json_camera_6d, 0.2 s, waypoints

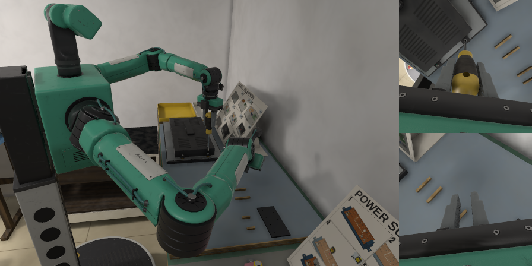R 195 123 988, 34 36 87, 86 25 -44, 18. L 44 -45 1168, -1 90 45, 74 31 -60, 32. Base. Camera 684, 3 -89 -45
{"right": {"position": [0.195, 0.123, 0.988], "rotation": [0.374, -0.900, 0.223, 0.862, 0.249, -0.441], "gripper": 0.018}, "left": {"position": [0.044, -0.045, 1.168], "rotation": [0.677, -0.320, 0.663, 0.736, 0.310, -0.602], "gripper": 0.032}, "base": [0.000, 0.000, 0.000]}

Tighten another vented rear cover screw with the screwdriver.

{"right": {"position": [0.196, 0.123, 0.988], "rotation": [0.373, -0.900, 0.223, 0.862, 0.249, -0.441], "gripper": 0.018}, "left": {"position": [0.043, -0.045, 1.168], "rotation": [0.201, -0.440, 0.875, 0.979, 0.104, -0.172], "gripper": 0.000}, "base": [0.000, 0.000, 0.000]}
